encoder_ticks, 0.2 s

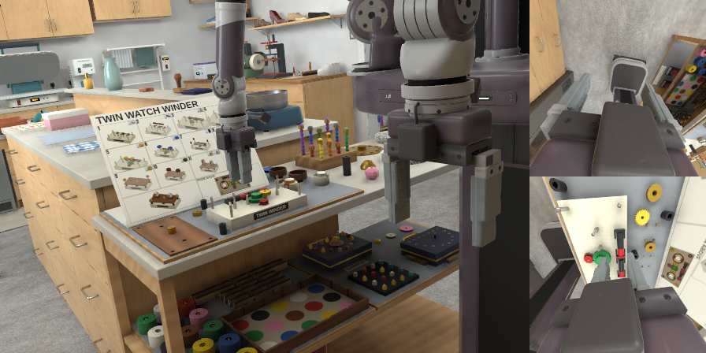R joints 60 41 26 103 -1 9 -65, 234 -487 98, 0 0 -100, 9 -100 0, 34. L joints -2 20 33 102 0 24 2, 405 175 195, 0 0 -100, 0 -100 0, 94. Torso joints 791. Base. Camera 842 469 401, -56 -79 -26, -79 60 -10
2728,2519,2340,3224,2042,2156,1314,34,2023,2273,2428,3214,2048,2326,2072,94,791,0,0,2048

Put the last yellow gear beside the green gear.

2709,2585,2301,3127,2043,2226,1276,34,2023,2273,2428,3214,2048,2326,2072,94,791,0,0,2048
